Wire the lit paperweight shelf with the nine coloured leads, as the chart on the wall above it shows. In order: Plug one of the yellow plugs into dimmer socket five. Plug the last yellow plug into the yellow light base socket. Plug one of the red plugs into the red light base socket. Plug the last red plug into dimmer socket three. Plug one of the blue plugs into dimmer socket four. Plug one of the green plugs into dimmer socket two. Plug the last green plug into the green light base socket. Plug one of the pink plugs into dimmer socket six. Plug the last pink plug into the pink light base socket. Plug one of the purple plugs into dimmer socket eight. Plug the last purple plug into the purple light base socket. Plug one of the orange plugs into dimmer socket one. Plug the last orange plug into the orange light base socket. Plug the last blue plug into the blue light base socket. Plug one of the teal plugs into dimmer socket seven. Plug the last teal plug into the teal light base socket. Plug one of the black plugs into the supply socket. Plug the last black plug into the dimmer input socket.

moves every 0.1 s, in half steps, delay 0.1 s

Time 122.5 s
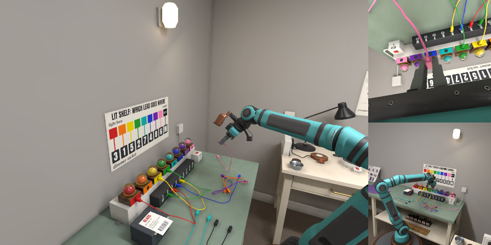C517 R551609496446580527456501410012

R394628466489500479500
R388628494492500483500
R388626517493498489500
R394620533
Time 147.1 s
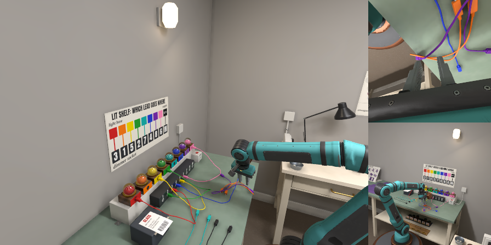C517 R585651475522594526424500565030

hold
hold
R509502501494510506500
R519506500488522511500
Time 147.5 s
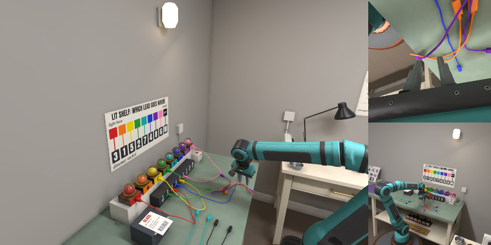C517 R585651475522594526424500565030

R526508500483534520500
R528510501481542523500
R528508501480546528500
R527508503479546529500
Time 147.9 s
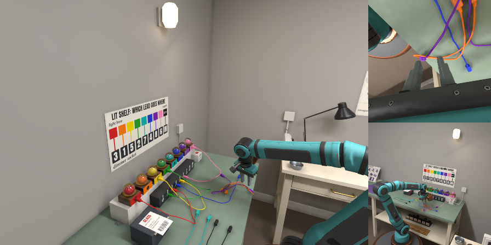C517 R588653475517597515436499577030

R528508501483546532500
R528508501484546533500
R528508501487546532500
R527508503488544530500
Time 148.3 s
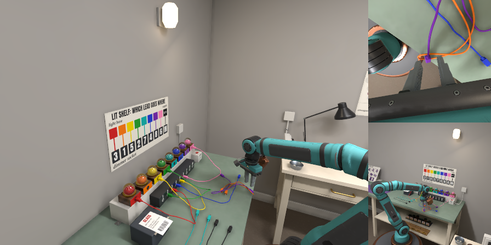C517 R593654476501600501459499591030

R524508503492536524500
R521506501496526518500
R513504501498516511500
hold
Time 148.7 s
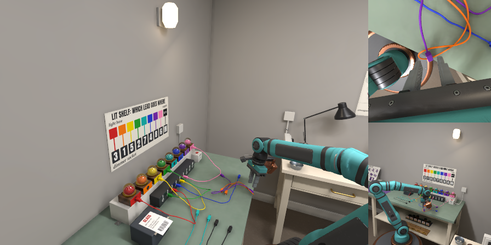C517 R597656476484599497481500598030

hold
hold
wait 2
R497512498499496506500
R493528496498492511500
